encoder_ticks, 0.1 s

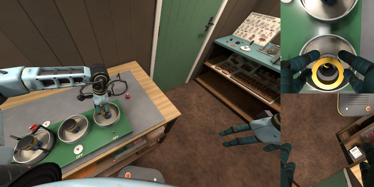R joints 94 108 -84 144 -83 96 127, 274 -348 219, -1 0 -100, 0 100 0, 112, tips 19 -66 131, 19 66 131, -19 66 131, -19 -66 131. L joints 97 55 -108 117 -91 92 95, 387 247 136, -14 21 -97, 83 56 0, 28, tips 18 25 129, 19 -19 129, -19 -33 131, -19 36 131. Torso joints 736. Base. Camera 129 8 612, 63 7 -77, 11 -99 0
3114,3272,1089,3686,1103,3145,3491,112,19,-66,131,19,66,131,-19,66,131,-19,-66,131,3152,2676,817,3374,1015,3095,3125,28,18,25,129,19,-19,129,-19,-33,131,-19,36,131,736,0,0,2048

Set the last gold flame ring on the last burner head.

3113,3272,1089,3686,1103,3145,3491,112,19,-66,131,19,66,131,-19,66,131,-19,-66,131,3139,2672,810,3367,1002,3081,3124,28,18,25,129,19,-19,128,-19,-19,128,-19,19,129,736,0,0,2048
